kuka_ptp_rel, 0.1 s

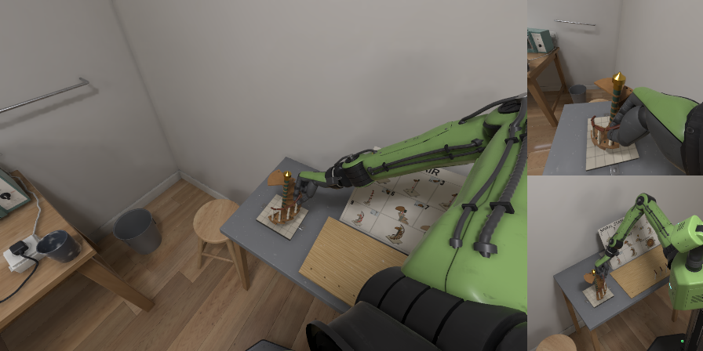R joints -46 106 108 2 124, 442 -340 158, -2 43 -90, 100 -1 -3, 0, tips 15 37 124, 16 54 126, 7 44 67, -10 41 60. Torso joints 752. Base. Head -29 46. Camera 121 -39 709, 61 -33 -72, -48 -88 0

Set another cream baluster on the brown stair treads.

SET_thumb({thumb_x 0.0, thumb_y -2.2, thumb_z 0.0})
SET_index({index_x -0.3, index_y 1.4, index_z 0.2})
